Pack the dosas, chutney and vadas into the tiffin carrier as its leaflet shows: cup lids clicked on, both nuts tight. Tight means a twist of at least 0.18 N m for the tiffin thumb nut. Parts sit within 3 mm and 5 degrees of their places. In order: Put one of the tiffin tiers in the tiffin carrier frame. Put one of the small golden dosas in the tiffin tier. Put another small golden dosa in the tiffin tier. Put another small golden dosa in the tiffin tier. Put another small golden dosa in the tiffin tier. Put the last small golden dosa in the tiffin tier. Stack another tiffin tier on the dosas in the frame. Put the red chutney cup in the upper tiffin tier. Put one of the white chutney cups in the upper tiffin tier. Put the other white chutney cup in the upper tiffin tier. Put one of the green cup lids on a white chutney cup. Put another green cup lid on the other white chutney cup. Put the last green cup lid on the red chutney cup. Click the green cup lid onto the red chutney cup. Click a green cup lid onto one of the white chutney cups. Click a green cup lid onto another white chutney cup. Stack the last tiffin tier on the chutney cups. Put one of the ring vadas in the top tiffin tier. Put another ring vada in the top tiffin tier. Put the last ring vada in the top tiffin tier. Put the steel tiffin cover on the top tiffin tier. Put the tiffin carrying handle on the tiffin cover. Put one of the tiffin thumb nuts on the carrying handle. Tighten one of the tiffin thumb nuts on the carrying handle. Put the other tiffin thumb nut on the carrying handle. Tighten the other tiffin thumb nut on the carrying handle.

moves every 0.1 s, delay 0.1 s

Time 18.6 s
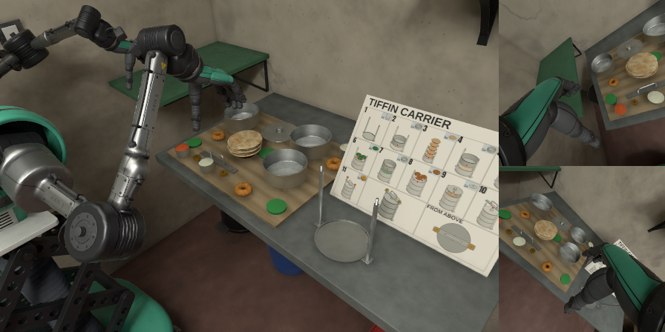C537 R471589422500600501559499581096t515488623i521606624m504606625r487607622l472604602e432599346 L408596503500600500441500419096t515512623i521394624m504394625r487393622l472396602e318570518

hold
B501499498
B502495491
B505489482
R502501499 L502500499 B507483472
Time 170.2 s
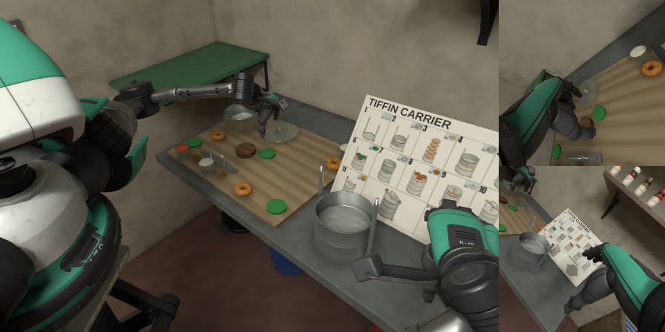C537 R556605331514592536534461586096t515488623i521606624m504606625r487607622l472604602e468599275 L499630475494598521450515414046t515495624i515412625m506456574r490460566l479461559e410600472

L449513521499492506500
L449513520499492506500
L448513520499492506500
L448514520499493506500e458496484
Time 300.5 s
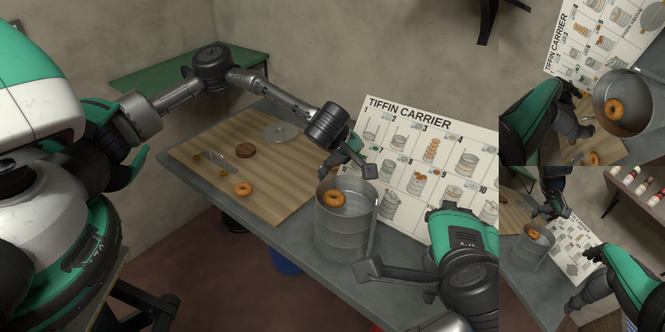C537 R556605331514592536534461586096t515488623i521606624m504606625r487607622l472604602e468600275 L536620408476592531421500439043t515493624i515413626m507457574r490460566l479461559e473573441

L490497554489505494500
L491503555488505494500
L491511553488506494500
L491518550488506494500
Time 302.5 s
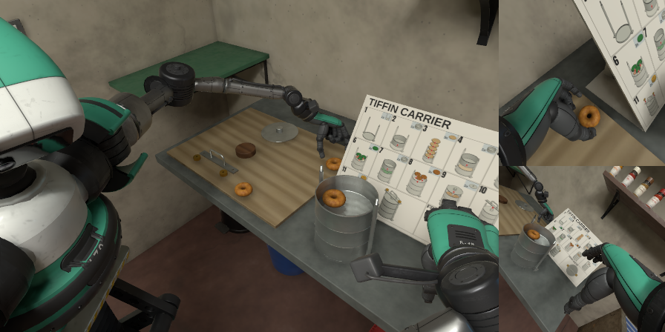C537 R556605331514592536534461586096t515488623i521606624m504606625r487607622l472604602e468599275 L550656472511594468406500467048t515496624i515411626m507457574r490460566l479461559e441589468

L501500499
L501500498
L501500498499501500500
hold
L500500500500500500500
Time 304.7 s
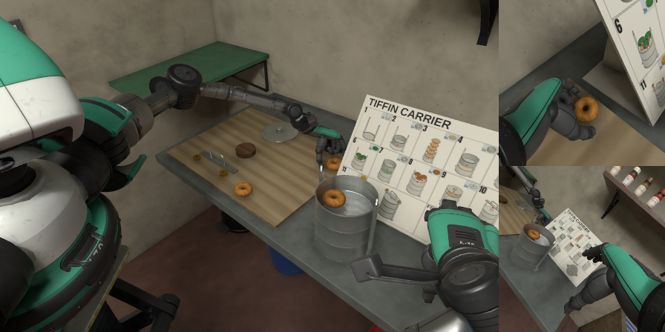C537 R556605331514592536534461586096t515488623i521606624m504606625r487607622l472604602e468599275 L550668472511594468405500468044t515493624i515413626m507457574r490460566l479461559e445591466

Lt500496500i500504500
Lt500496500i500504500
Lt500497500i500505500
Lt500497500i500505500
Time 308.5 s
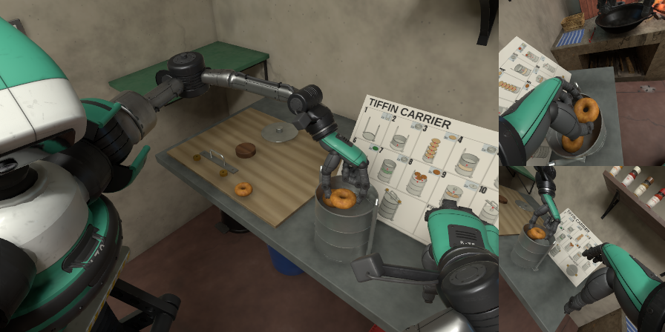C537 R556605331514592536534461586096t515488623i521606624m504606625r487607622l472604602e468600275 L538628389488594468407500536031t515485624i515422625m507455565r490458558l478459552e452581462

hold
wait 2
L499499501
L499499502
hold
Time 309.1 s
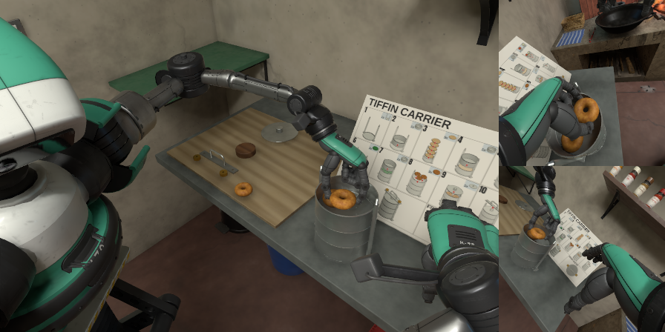C537 R556606331514592536534461586096t515488623i521606624m504606625r487607622l472604602e468600275 L538628389488594468407500536031t515485624i515422625m507455565r490458558l478459552e452582463

hold
hold
L502505501
L504512502
L503521502
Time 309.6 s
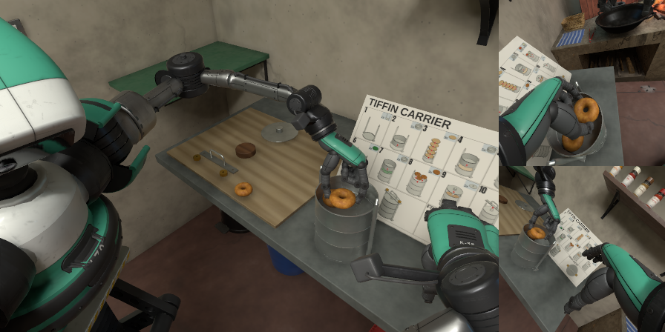C537 R556605331514592536534461586096t515488623i521606624m504606625r487607622l472604602e468600275 L538628390488594468407501536031t515485624i515422625m507455565r490458558l478459552e452582463

L501527501
L500525501t499492499r500499499
L499519500
L499510500
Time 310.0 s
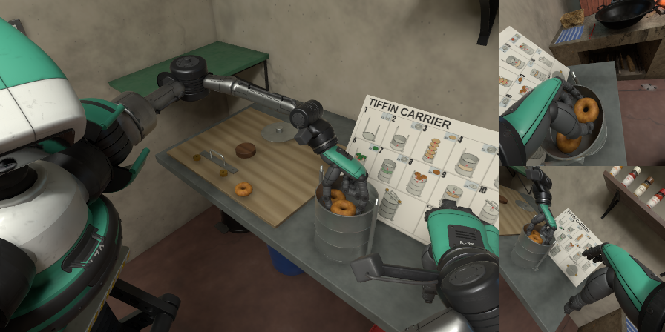C537 R556606331514592536534461586096t515488623i521606624m504606625r487607622l472604602e468600275 L539638390488594468407500536031t515485624i515422625m507455565r490458558l478459552e453584462

hold
L500499500
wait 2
L500501500
L499502500
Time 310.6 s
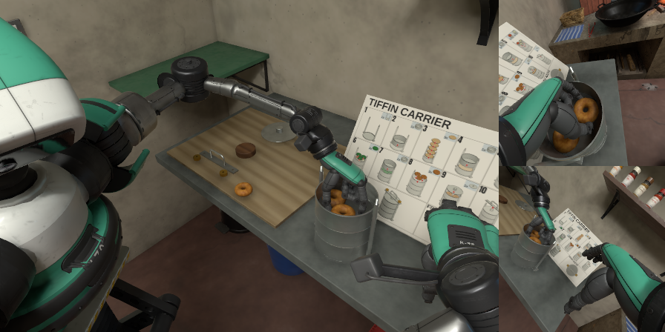C537 R556605331514592536534461586096t515488623i521606624m504606625r487607622l472604602e468600275 L539641390488594468407500536031t514485624i515422625m507455565r490458557l478459552e453585462

L499503500
L499503500t501493500
hold
L500501499t501494500i501506500
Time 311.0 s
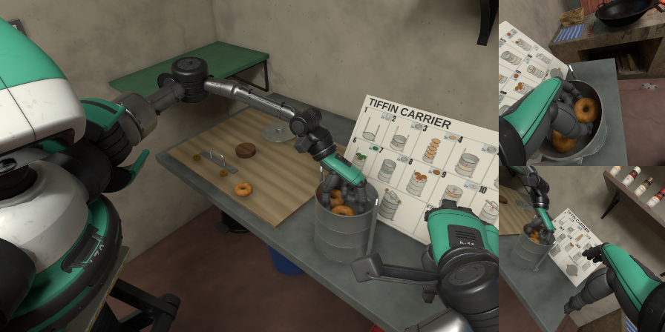C537 R556605331514592536534461586096t515488623i521606624m504606625r487607622l472604602e468600275 L539642390488594468407500536031t514485624i515422625m507455565r490458557l478459552e453585462

Lt500498500i500502500
Lt500500499i500499500
Lt500501500i500499500
Lt500502500i500498500
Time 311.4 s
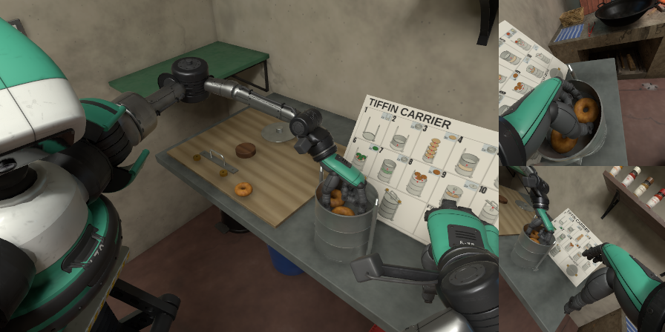C537 R556605331514592536534461586096t515488623i521606624m504606625r487607622l472604602e468600275 L539642390488594468407500536033t514486624i515421625m507455565r490458557l478459552e453585462

Lt500502500i500498500
Lt500504500i500496500
Lm500501504r500500502l500501502
Lt501502500m500500506r500500504l500501504
Lm500501507r500501504l500501503
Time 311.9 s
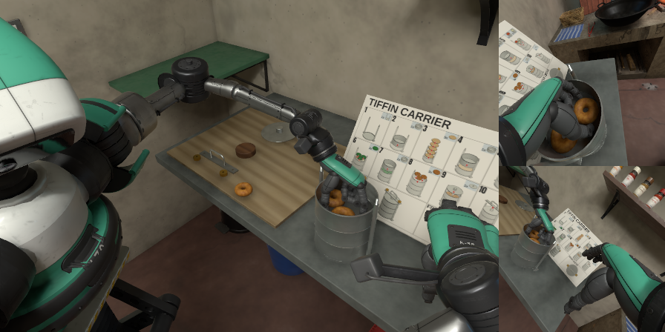C537 R556605331514592536534461586096t515488623i521606624m504606625r487607622l472604602e468600275 L539642390488594468407500536039t514490624i515417625m507456567r490458558l478459553e453585462

Lm500500505
Lr500500502l500500502
Lm500500502r500500502
hold
Lr500500502l501500502
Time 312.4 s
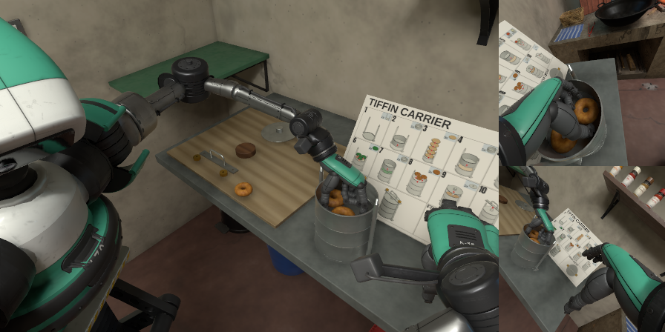C537 R556605331514592536534461586096t515488623i521606624m504606625r487607622l472604602e468600275 L539642390488594468407500536039t515490624i515417625m507457574r490458563l478460557e453585462

L500498500
L500490500
L500480500r500501501l500501501
L499470500e498491501
L499462501t500502500i500497500r500501501e497489501
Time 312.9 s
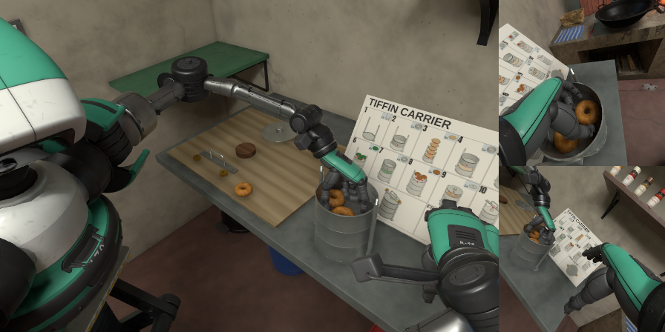C537 R556606331514592536534461586096t515488623i521606624m504606625r487607622l472604602e468600275 L539639390488594468407501536039t515490624i515417625m507457574r490458565l479460559e453584462

L497454503501501500500t500506500i500494500r500501501
L492452507502503499500t500505500
L479466519505507495500
L466483531507511492500
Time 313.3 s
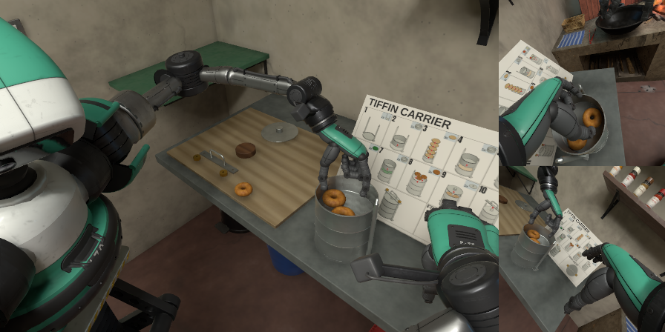C537 R556605331514592536534461586096t515488623i521606624m504606625r487607622l472604602e468600275 L537621392489595469407501537046t515495624i515412625m507457574r490460566l478461559e450580463

L458495539509514491500
L457499540509514491500
L457503539509514491500
L458507538510515491500
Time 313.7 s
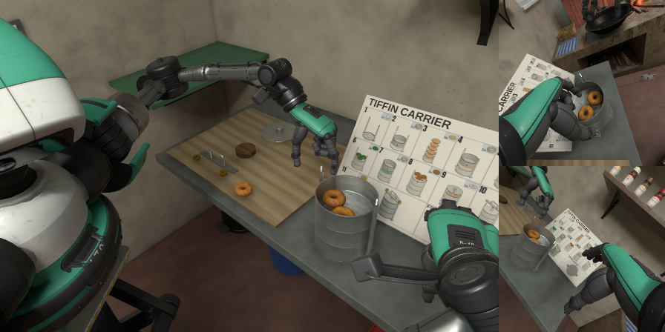C537 R556605331514592536533461586096t515488623i521606624m504606625r487607622l472604602e468600275 L522617406497598482415507553047t515495624i515411625m507457574r490460566l478461559e433586471

L459514537510515491500e447525504
L460522536510515491500e448528499
L462529534509515491500e446526495
L464534532509515491500e449522490
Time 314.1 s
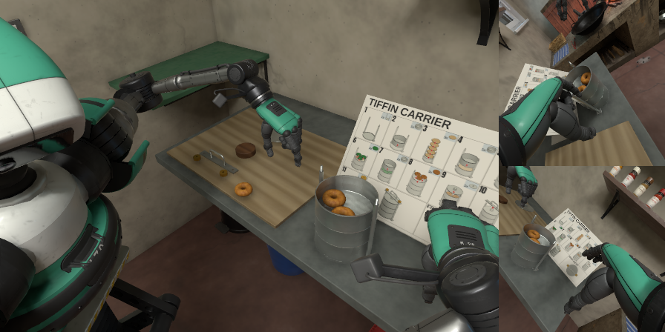C537 R556605331514592536534461586096t515488623i521606624m504606625r487607622l472604602e468599275 L506622422508600495429509569047t515495624i515411625m507457574r490460566l478461559e411596473

L466537531510514491500
L467536530510514490500
L466538530510514491500
L467537531509514491500e457515477
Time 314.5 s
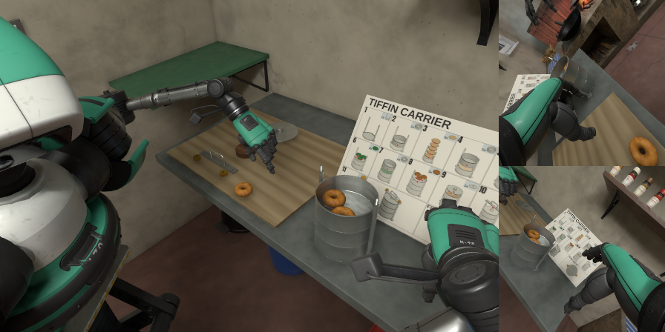C537 R556605331514592536534461586096t515488623i521606624m504606625r487607622l472604602e468599276 L492637435522597506445508583047t515495624i515411625m507457574r490460566l478461559e390604467

L468536529509513492500e461507478
L472534526508512492500e468494483
L481527517507510494500e479484492
L490520509505507496500e491483499
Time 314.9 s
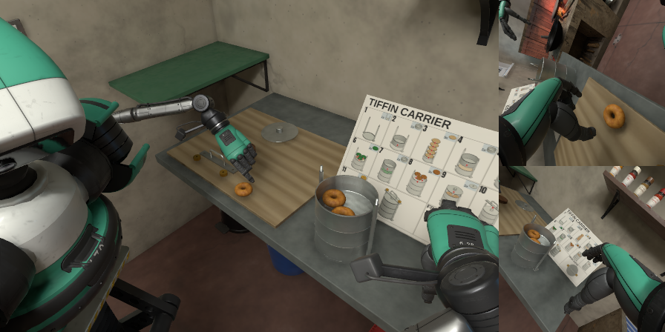C537 R556606331514592536534461586096t515488623i521606624m504606625r487607622l472604602e468600275 L480651447536593512462503592047t515495624i515411625m507457574r490460566l478461559e374607458

L496511503e497489501
L499504501e500496501
L500501500500500500500e500500500
hold
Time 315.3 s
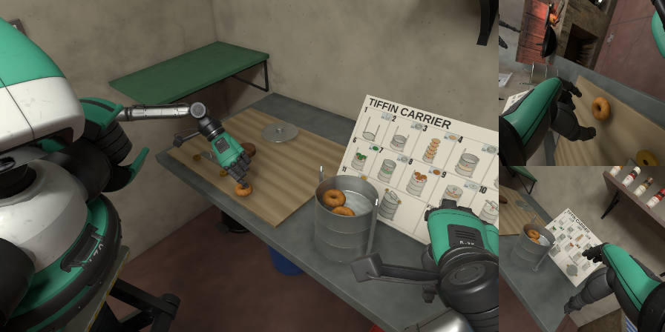C537 R556605331514592536534461586096t515488623i521606624m504606625r487607622l472604602e468600275 L477657449540591514468500595047t515495624i515411625m507457574r490460566l478461559e372602458

hold
L500505500e501492503
L500512500e503488505
L499516500e504485506
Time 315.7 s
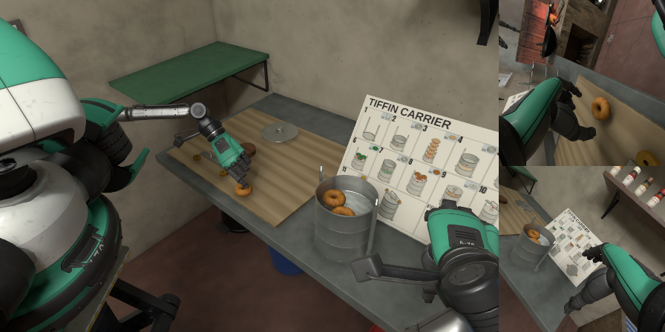C537 R556605331514592536534461586096t515488623i521606624m504606625r487607622l472604602e468600275 L478657449540590514468500595047t515495624i515411625m507457574r490460566l478461559e372602458

L499516500e506486506
L500513500e506490505
L500514500
L500512500
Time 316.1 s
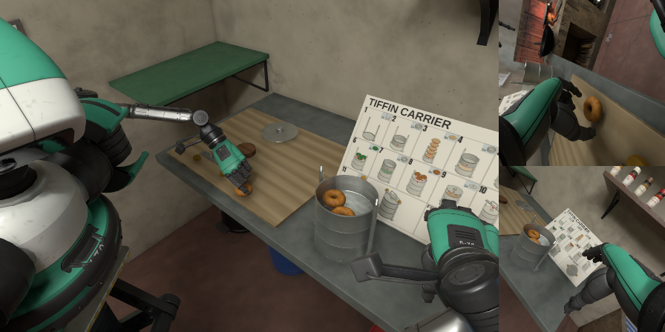C537 R556606331514592536534461586096t515488623i521606624m504606625r487607622l472604602e468600275 L477664449540591514468500595047t515495624i515411625m507457574r490460566l478461559e374596461

L499510500e502498502
Le503496502
L500502500
hold
